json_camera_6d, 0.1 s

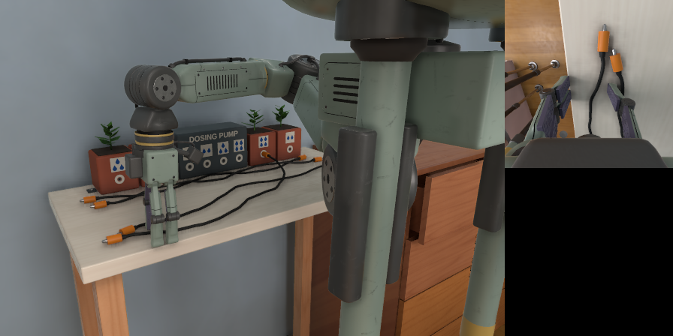R -168 106 693, -3 96 26, -52 -24 82, 62. Base. Camera 315, -1 -96 -28
{"arm": {"position": [-0.168, 0.106, 0.693], "rotation": [-0.854, 0.109, -0.509, -0.519, -0.239, 0.821], "gripper": 0.062}, "base": [0.000, 0.000, 0.000]}

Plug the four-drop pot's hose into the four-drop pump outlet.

{"arm": {"position": [-0.176, 0.102, 0.705], "rotation": [-0.854, 0.108, -0.508, -0.519, -0.239, 0.821], "gripper": 0.062}, "base": [0.000, 0.000, 0.000]}
